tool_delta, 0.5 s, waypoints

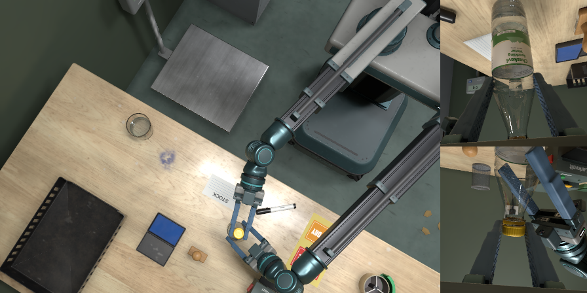R 52 1189 -55, -24 29 -93, 97 -1 -25, 31. L 52 1273 -55, -54 64 55, -71 0 -70, 56. Camera 1401, 0 99 16, 100 0 0

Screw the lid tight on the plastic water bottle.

R498499499538499511469 L499501500496500497494
